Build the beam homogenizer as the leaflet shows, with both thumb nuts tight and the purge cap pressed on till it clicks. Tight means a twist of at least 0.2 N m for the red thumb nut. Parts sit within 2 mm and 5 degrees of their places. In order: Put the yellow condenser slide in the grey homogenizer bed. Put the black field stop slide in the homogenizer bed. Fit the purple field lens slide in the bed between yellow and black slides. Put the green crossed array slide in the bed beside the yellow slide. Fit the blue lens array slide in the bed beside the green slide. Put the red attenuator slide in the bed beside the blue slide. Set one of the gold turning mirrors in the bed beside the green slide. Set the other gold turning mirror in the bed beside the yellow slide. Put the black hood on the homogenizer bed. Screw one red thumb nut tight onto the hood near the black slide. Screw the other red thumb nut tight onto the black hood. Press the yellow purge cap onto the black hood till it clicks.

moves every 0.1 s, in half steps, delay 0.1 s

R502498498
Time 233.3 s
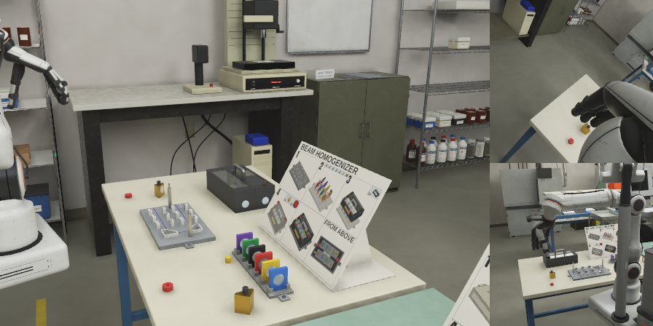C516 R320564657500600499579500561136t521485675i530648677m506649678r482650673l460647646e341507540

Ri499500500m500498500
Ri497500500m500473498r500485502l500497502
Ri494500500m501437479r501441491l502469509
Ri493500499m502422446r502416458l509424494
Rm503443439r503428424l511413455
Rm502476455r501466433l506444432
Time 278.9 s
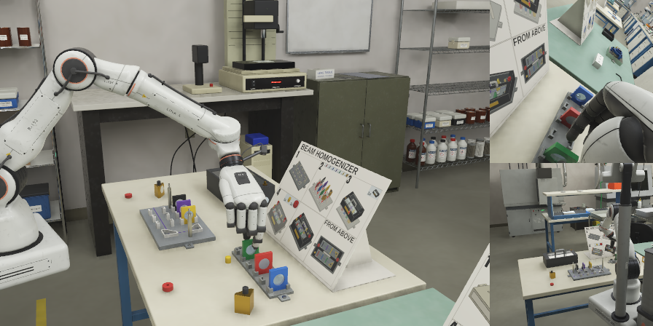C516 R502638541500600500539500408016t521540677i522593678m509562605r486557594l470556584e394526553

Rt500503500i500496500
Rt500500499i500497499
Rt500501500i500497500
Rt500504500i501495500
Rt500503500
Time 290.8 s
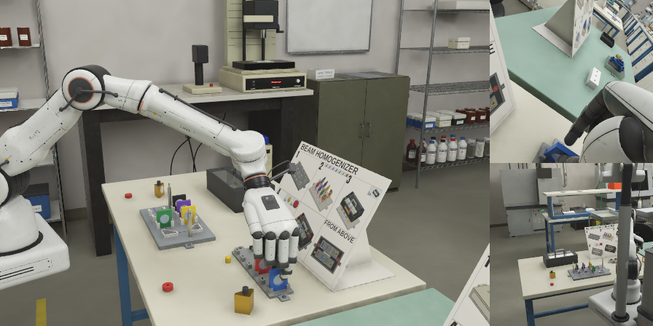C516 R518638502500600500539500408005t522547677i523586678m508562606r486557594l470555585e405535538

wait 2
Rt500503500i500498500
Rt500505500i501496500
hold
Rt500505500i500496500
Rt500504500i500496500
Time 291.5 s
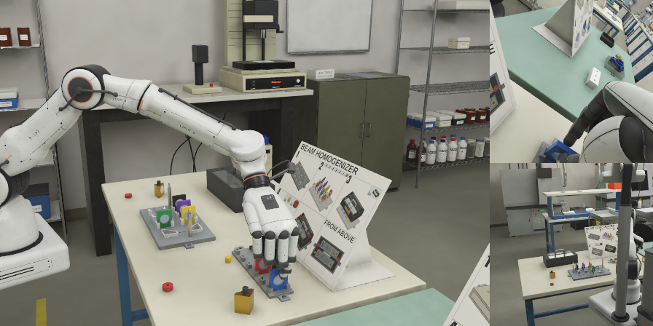C516 R518638503500600500539500408000t522551677i523583678m508562606r486557594l470555585e405535538

Rt500504500
Rt500501499i500499499
Rt500505498i500496498m500500497r500500497l500501498
R498494500m500499495r500500496l501501496
R496474502r500500496
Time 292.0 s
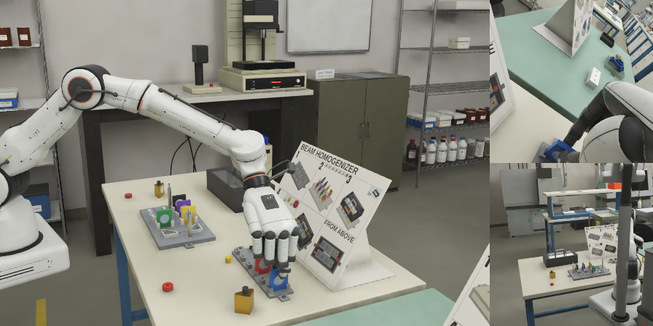C516 R518638503500600500539500408000t522553677i523581678m508562606r486557594l470555585e405535538

R494452506m500500495r500500496l501501496
R481434519502500500500m500500495r500500496l500501497
R465426536r500500496l500501497
R450430553502500502500m500500496r500501497l500501497
R437444566504502504500
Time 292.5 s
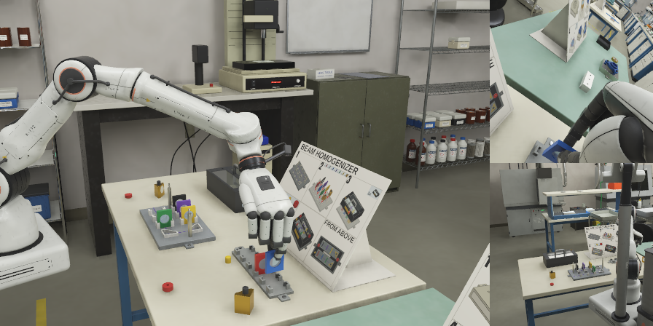C516 R515626507500600501539501408000t521554676i523580678m509562598r486557587l470557578e398529540

R430458575506502506500m500501497r499502498
R428466579506500506500
R430472577506500506500
R428476577
R426482581506500506500
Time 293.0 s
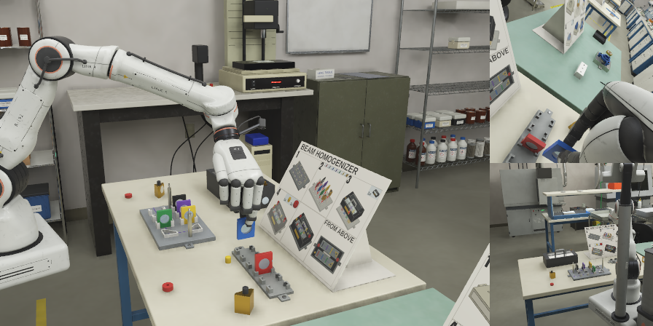C516 R497614527498600504538505408000t521554676i523580678m509563594r485559584l469558576e383518546

R426486581506502506500
R426488581506502506500
R428490579508500507500
R428494579507500509500
R426496581505500508500
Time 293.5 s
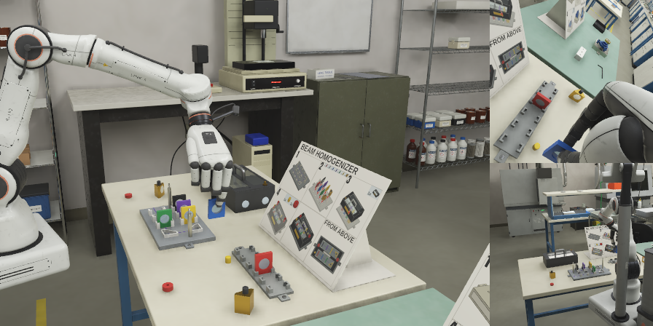C516 R478611549495600508537510408000t521554676i523580678m509563594r485559584l469558576e368511549

R426498581506500506500
R426500579508500507500
R428504579
R428508579506502506500
R428514579508502507500
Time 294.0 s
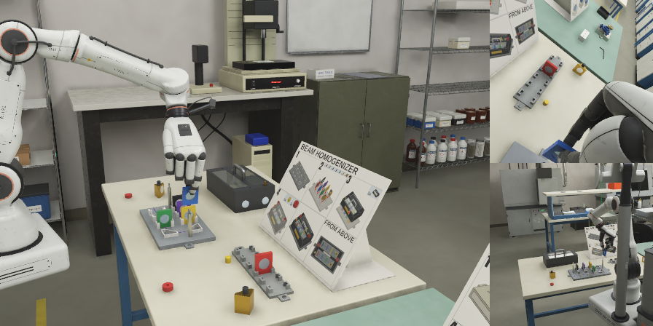C516 R458610571491599512536515408000t521554676i523580678m509563594r485559584l469558576e358509551

R428520579508500507500
R430526577506500506500
R433534573506500506500
R441550564506500506500
R454562549506500504500
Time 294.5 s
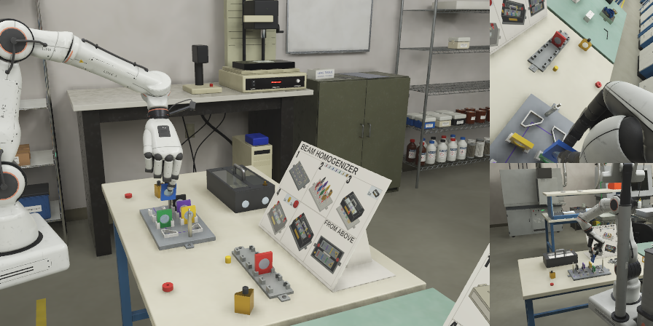C516 R439617592488598516535519408000t521554676i523580678m509563594r485559584l469558576e354508553

R474558528
R489546509
R498524502
hold
hold
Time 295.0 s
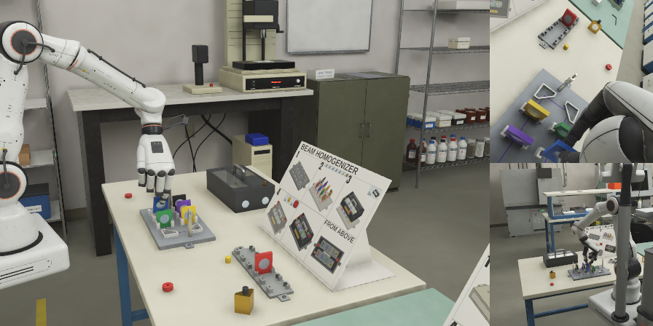C516 R432630600486597518534522409000t521554676i523580678m509563594r485559584l469558576e357509558

R498500498
hold
R500500500498502502500
R500502504494504502500
R498504506492504501500
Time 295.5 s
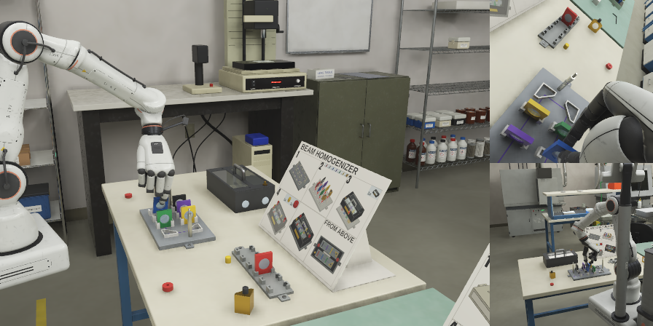C516 R432630600486597518534522409000t521554676i523580678m509563594r485559584l469558576e357510558

R498506504
R500506498
R500506496
R500504496
R502500494
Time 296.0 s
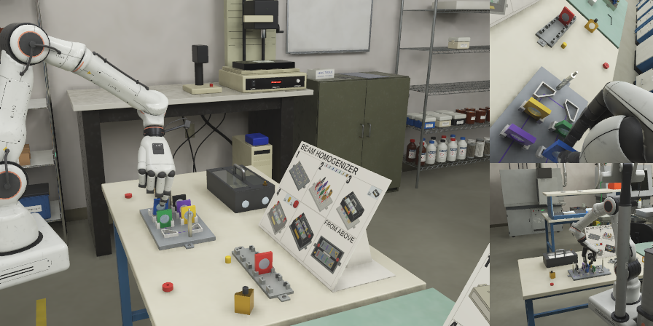C516 R432632601485598514532519407000t521554676i523580678m509563594r485559584l469558576e360511561

R502500494
R504500496
R502502500
R500502502496498498500
R498500502494496496500
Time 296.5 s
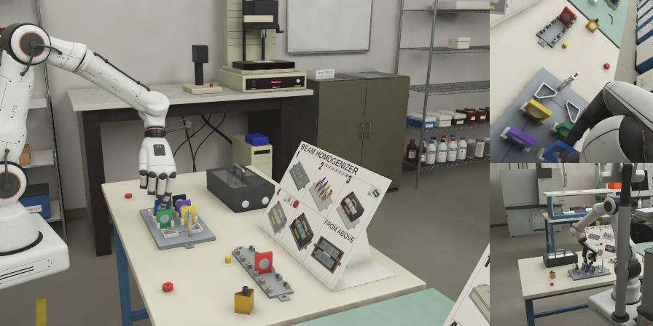C516 R433632600485598515532519407000t521554676i523580678m509563594r485559584l469558576e360511561

R496500504494492494500
R492500505493492491500
R487502507487498487500
R489502507489500487500
R496502506494500494500
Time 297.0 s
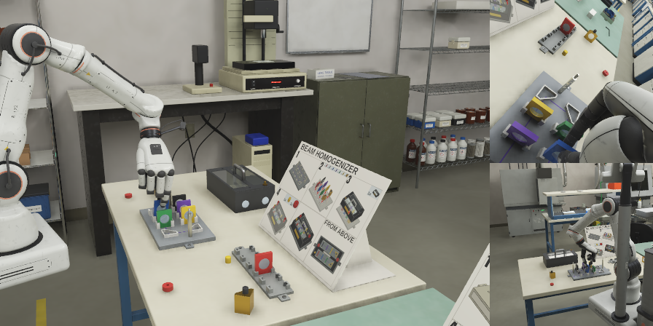C516 R432633601490599508537511408000t521554676i523580678m509563594r485559584l469558576e359511563

hold
R500498498
hold
hold
hold
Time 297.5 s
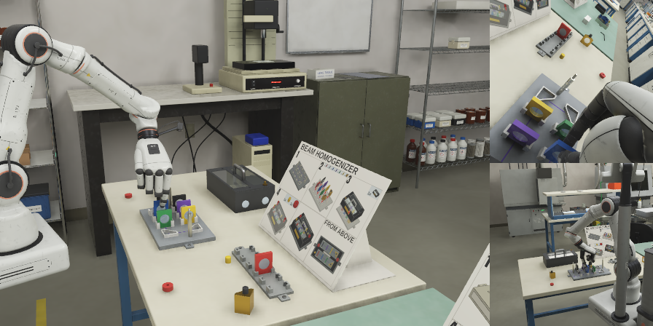C516 R432633602495600503537505407000t521554676i523580678m509563594r485559584l469558576e359511564

R500500496
hold
hold
hold
R492504505489500491500
R487508511479498484500
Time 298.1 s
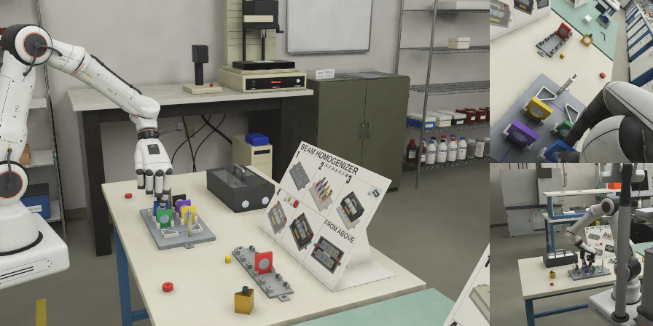C516 R432633602495600503537505407000t521554676i523580678m509563594r485559584l469558576e359511564

R491516511485498487500
R496520504
hold
R500502496500500500500
hold
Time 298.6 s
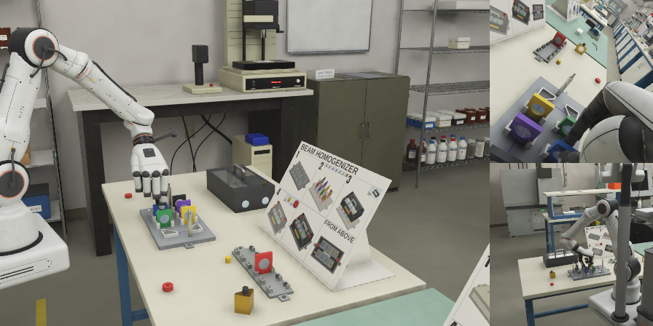C516 R430637603503600493538493408000t521554676i523580678m509563594r485559584l469558576e361514570

hold
Rt501503499i500498499
Rt500501500i500499500
Rt500499500i500501500
Rt500499500i500501500
Rt500498500i500502500
Rt500498500i499503500
Rt500497500i499504500
Rt500496500i499503500m500500502r500499502l500499502
Rm500498505r500500503l501498504
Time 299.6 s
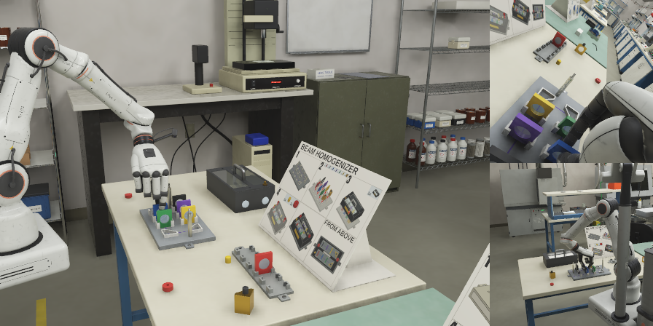C516 R431637603503600493538492408001t521551676i522583677m509563594r485559584l469558576e361514570

Rm500499507r500501505l501498506
R498496498i500501500m499500507r500501505l501499506
R500476498r500500503l500500502
R504456496m499500503r500499502l500500502
R519448485t500499500m499500503r500499502
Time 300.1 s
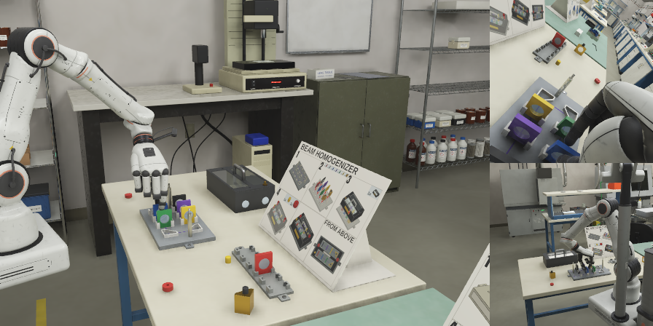C516 R431635603503600493538492408005t521548676i522586678m508562603r486559591l470556583e360513569

R540452473i501500500l501500502
R563460458r500499502
R578470445502500500500
R585478438m499500500r500499501
R587484434
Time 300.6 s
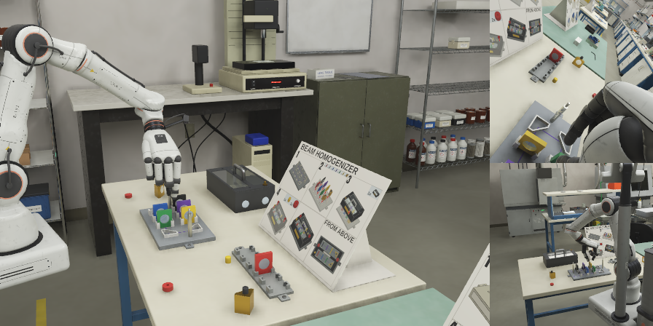C516 R441624596502600494538493408006t521547676i524586678m508562605r486558593l470556584e361511563

R583490432500500498500
R583492430500500498500i500501500m499500500
R581494430i501501500
R581498428500500498500m499500500
R580500423i501501501m499500500
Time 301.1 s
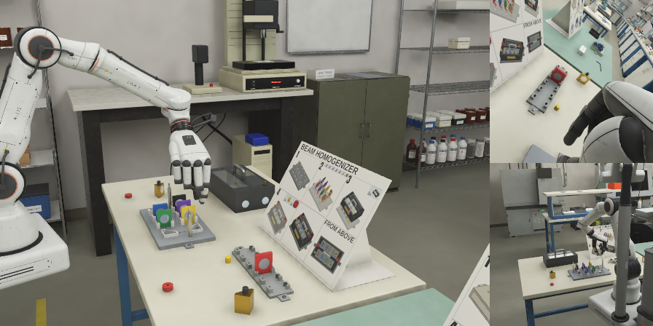C516 R466621576501600496538496408006t521547676i524586677m506562606r486557594l470556585e369513560

R578502421502498498500
R574504423m499500500
R570506421
R568508419500500496500m499500500
R568512417
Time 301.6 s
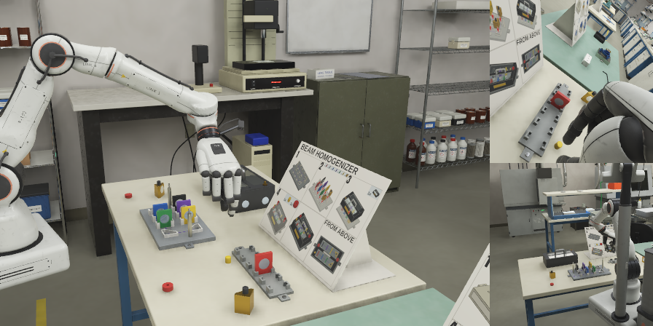C516 R486622558500600498539498408006t521547676i526586678m505562606r486557594l470556585e380517556

R564514412500500498500m499500500
R558518414502500498500i501500500m499500500
R554524412m498500500
R548530415
R533536436500500498500
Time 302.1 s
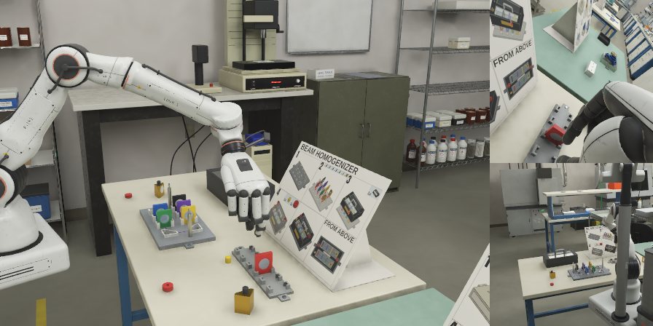C516 R505627532499600500539500408006t521547676i527586678m504562606r486557594l470556585e392524549

R519542459i501501500m499499500
R507544480m498499500
R500538496
R498522504i501502500m498500499
Ri501502500m498500499
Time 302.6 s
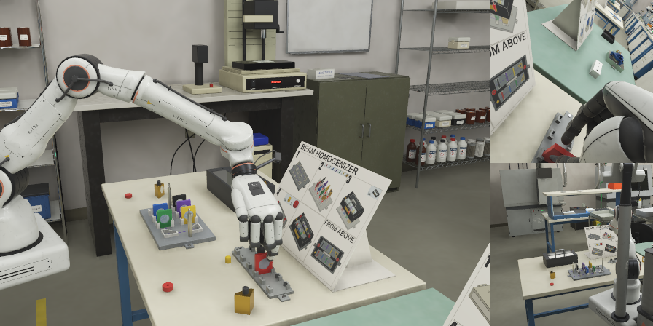C516 R510638521499600500539501408005t521547676i529584678m503562606r486557594l470556585e399530545

hold
Rm498499499
R496498500
hold
Rt501493500i502508501
Rt500491500i501511500
